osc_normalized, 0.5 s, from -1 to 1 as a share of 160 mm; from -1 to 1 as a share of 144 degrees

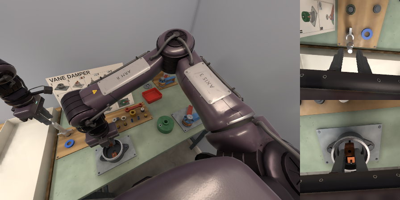R 368 57 87, -1 0 -100, 1 -100 0, 19. L 569 284 162, 0 0 -100, -100 -1 0, 27. Base. Camera 129 -33 568, 62 -30 -73, -44 -90 0

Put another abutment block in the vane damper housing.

[-0.002, 0.001, -0.033, 0.000, 0.000, 0.000, 1.00, 0.000, 0.000, 0.000, 0.000, 0.000, 0.000, 0.50, 0.000, 0.000, 0.000]
